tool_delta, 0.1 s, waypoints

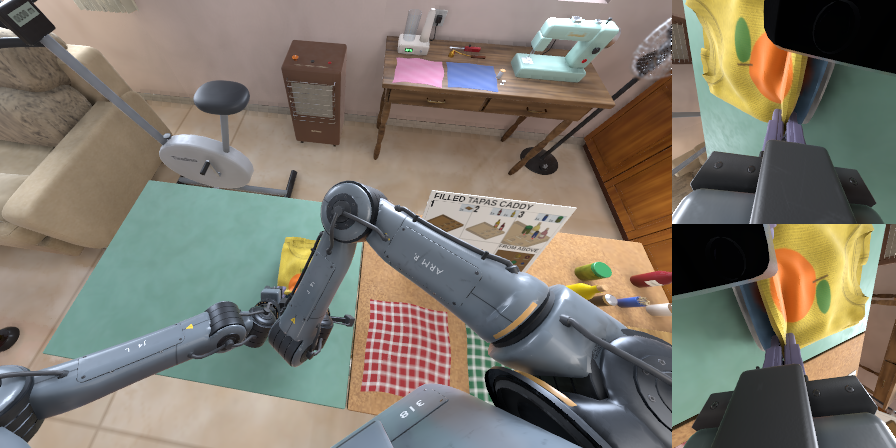R -52 752 108, -2 87 50, 7 -50 87, 8. L -179 752 113, 2 87 50, -4 50 -86, 8. Camera 1640, 0 90 43, 100 0 0

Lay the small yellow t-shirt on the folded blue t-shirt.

R500495500501500500498 L500504500500500500497
